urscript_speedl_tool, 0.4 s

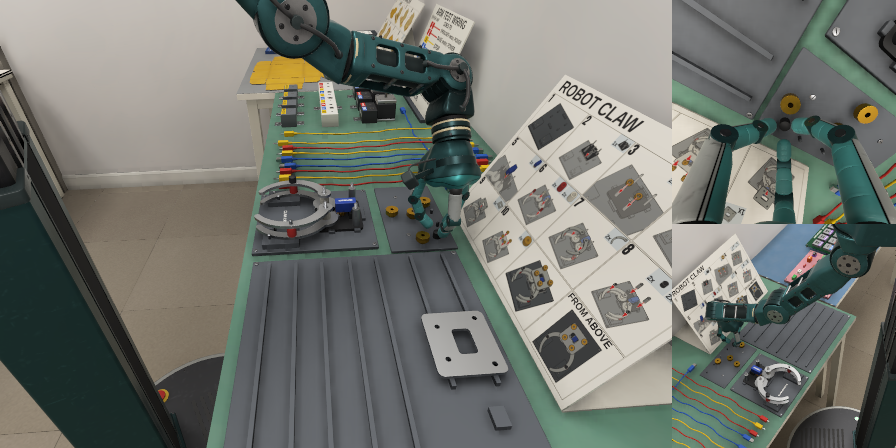R 178 415 574, 0 100 0, -10 0 99, 22, tips 0 -19 152, 17 10 152, -16 9 152. Base. Camera 446, -1 58 81, 100 2 0

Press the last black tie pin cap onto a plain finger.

speedl(in_tool([-0.001, -0.001, 0.017, 0.00, 0.00, 0.00]), a=5)
rq_move(218)
set_thumb([0.000, 0.000, 0.000])
set_index([0.000, 0.000, 0.000])
set_middle([0.000, 0.000, 0.000])
set_base([0.000, 0.000, 0.000])
